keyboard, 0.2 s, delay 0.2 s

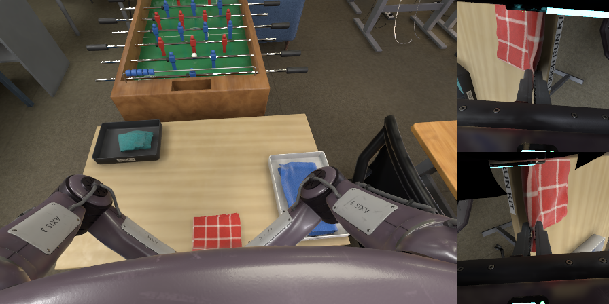R 17 770 92, -5 77 64, -7 -64 76, 6. L -93 771 85, -12 76 64, 4 64 -76, 3. Base. Camera 814, 0 85 53, 100 0 0

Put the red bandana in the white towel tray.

R> a1 r18 w16 k1 x6 L> a2 r18 w16 k1 l1 x3
